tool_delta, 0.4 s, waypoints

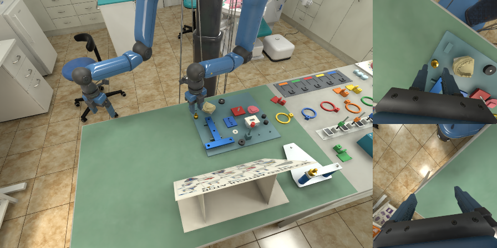R -449 675 620, 0 100 0, 96 0 -29, 94. L 21 685 635, 1 100 0, 82 -1 57, 36. Base. Camera 761, -3 79 62, 100 4 0

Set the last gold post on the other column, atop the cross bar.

R500500500 L501499553500500500500 B500500500
